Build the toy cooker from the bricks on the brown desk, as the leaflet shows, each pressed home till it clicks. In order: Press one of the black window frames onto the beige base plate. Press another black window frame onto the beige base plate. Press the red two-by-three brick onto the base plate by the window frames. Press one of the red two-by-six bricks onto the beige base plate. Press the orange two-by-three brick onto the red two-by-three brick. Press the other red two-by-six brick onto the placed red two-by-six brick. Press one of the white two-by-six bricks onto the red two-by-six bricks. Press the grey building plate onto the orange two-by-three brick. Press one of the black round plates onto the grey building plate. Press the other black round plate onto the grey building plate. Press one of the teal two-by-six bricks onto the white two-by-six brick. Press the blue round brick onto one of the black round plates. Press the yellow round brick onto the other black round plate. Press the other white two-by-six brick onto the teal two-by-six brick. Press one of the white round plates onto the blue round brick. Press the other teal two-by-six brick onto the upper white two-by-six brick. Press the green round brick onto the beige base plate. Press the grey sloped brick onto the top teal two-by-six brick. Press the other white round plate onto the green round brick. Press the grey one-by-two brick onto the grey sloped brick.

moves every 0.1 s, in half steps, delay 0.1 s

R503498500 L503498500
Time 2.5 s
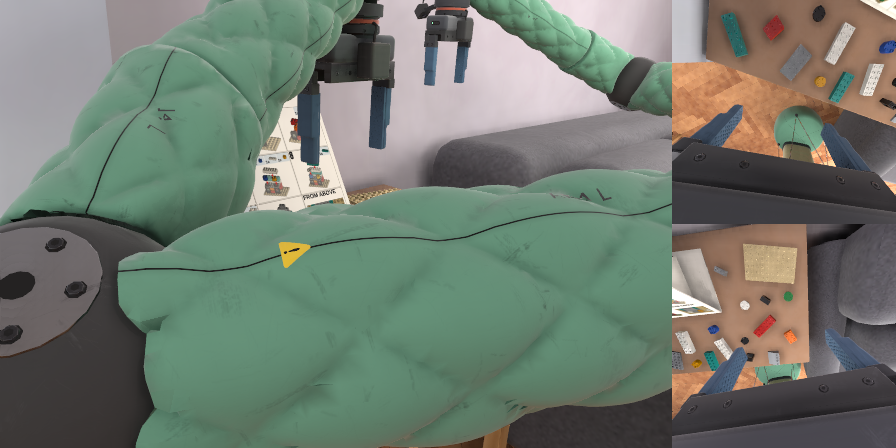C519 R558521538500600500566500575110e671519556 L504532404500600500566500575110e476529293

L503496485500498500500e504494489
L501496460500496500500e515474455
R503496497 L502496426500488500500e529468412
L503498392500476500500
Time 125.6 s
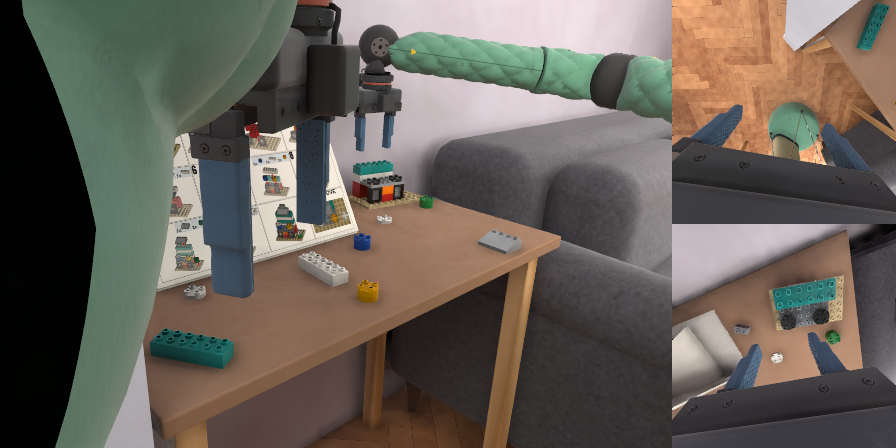C519 R523558544500600501582500557057e649516533 L491531329500600500530500595110e495514209

R486494362500486500500
R485498360500486500500
R485506363497486500500
R487514376497486500500
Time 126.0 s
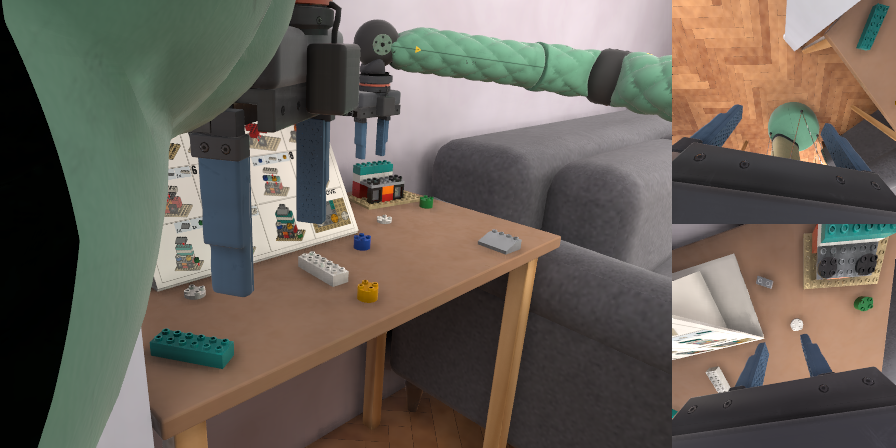C519 R519557515500600501576500565046e644515533 L491531329500600500530500595110e494515209

R488522386497486500500
R490532402498488501500
R493540418500492500500
R495554437500494500500
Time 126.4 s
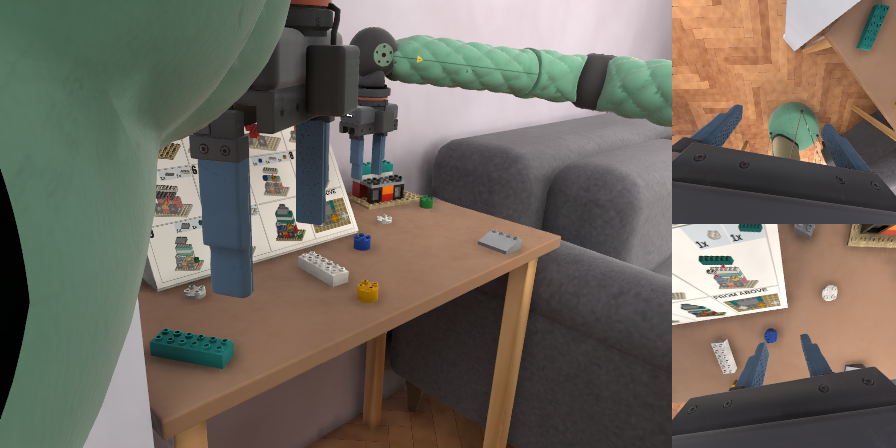C519 R516562491499600500569500572046e636518531 L491531329501600500530500595110e494515209

R498560456500494500500
R498560476
R500556487
R502534496
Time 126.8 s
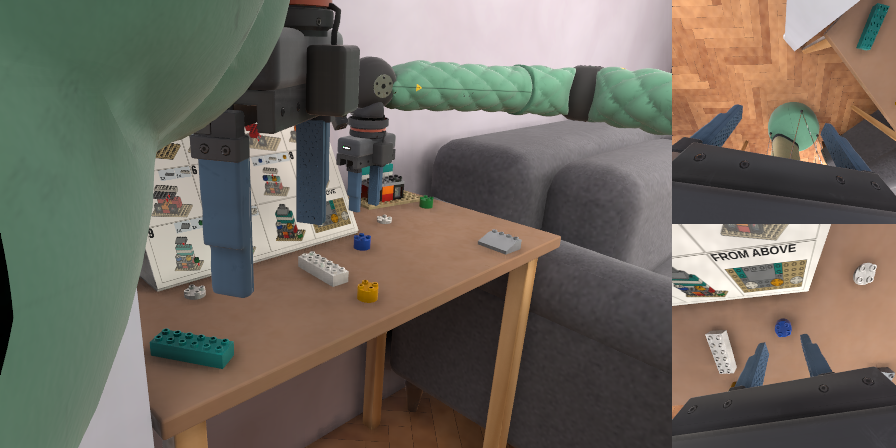C519 R515574481500600501566500575046e631524530 L491531329500600500530500595110e494515209

hold
hold
hold
hold
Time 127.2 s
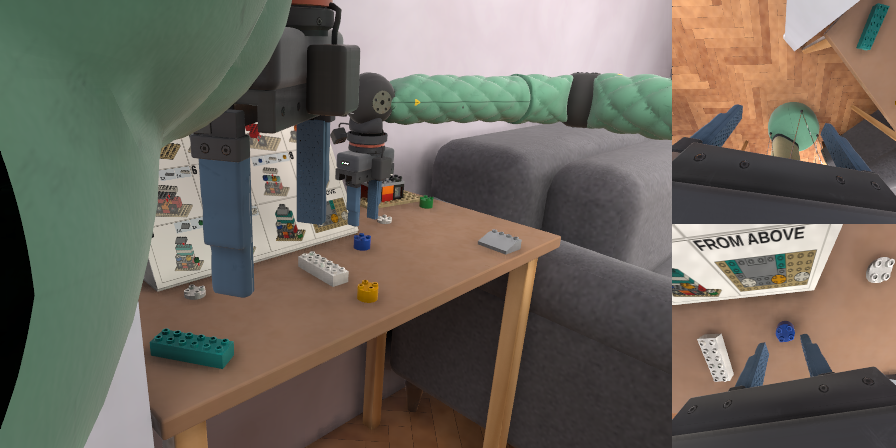C519 R515579480500600501566500575046e631526530 L491531329500600500530500595110e494515209

hold
R504498502
hold
hold
R501496502
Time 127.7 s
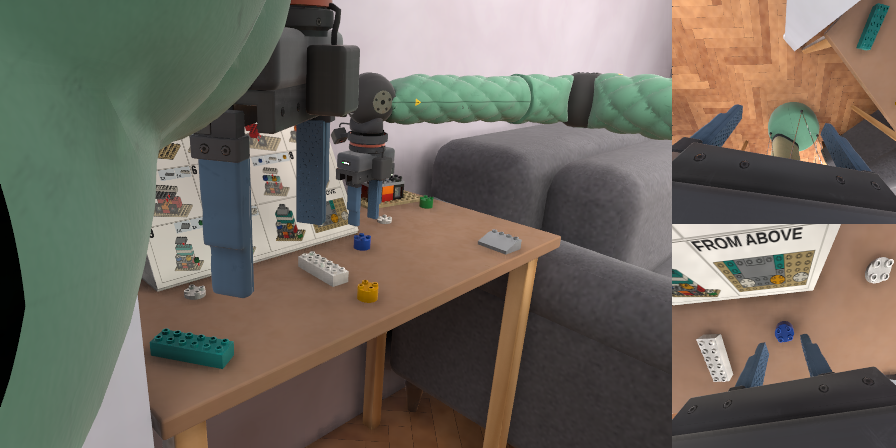C519 R515579481500600500566500575046e631526530 L491531329500600500530500595110e494515209

hold
hold
R503522500
R504544502497500500500e492520496
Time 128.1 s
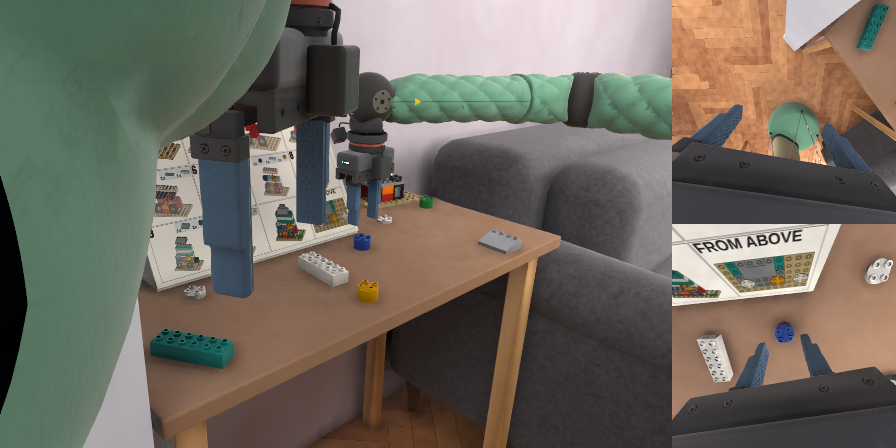C519 R515579481500600501566500575046e631526530 L491531329500600500530500595110e494515209

R504556502
R501544502
R503528500
R503508500
